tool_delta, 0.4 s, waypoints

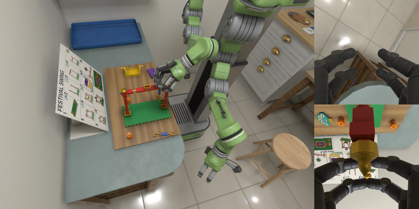R 40 556 470, -71 67 -20, 26 -1 -97, 11, tips 18 -14 131, 18 13 131, -18 6 130, -18 -6 130. L 274 723 125, -6 94 -34, -68 -28 -68, 34, tips 18 25 147, 18 -25 147, -18 -25 146, -18 25 146. Base. Camera 813, 6 84 54, 100 -8 0

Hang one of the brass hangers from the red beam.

R508502508500501500489t500503498i500494497m500497498r500503498 L500500499501500500501t500500500i500499500m500500500r500500500 B500500500
